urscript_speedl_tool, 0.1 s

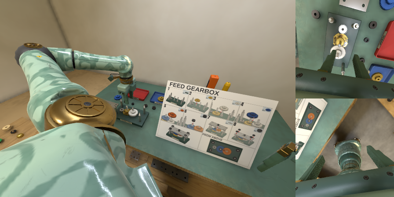R 294 274 41, 0 100 0, 47 0 -88, 110. L -109 400 490, -1 100 1, 38 -1 92, 44. Base. Head 62 39. Camera 523, 0 63 78, 100 0 0

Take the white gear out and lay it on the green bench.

speedl(in_tool([0.000, 0.000, 0.000, 0.00, 0.00, 0.00]), a=5) # right
rq_move(0) # right
speedl(in_tool([-0.088, -0.057, 0.038, 0.00, 0.00, 0.00]), a=5) # left
rq_move(153) # left
set_base([0.000, 0.000, 0.00])
set_head([0.00, 0.00])
